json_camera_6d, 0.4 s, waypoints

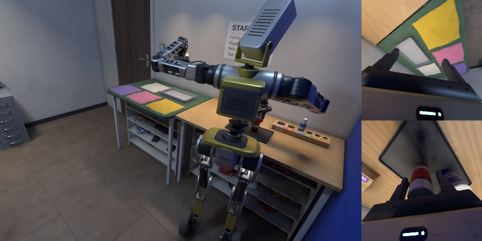R 532 5 1271, -6 88 47, -92 13 -37, 71. L -7 -393 1394, -9 69 72, -99 -2 -10, 110. Base. Camera 1451, 6 -88 -47
{"right": {"position": [0.532, 0.005, 1.271], "rotation": [0.383, 0.453, -0.805, -0.922, 0.126, -0.367], "gripper": 0.071}, "left": {"position": [-0.007, -0.393, 1.394], "rotation": [0.056, 0.721, -0.690, -0.995, -0.019, -0.101], "gripper": 0.110}, "base": [0.000, 0.000, 0.000]}

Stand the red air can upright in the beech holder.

{"right": {"position": [0.532, 0.008, 1.272], "rotation": [0.382, 0.454, -0.805, -0.922, 0.127, -0.366], "gripper": 0.067}, "left": {"position": [-0.007, -0.393, 1.394], "rotation": [0.056, 0.721, -0.690, -0.995, -0.019, -0.101], "gripper": 0.110}, "base": [0.000, 0.000, 0.000]}
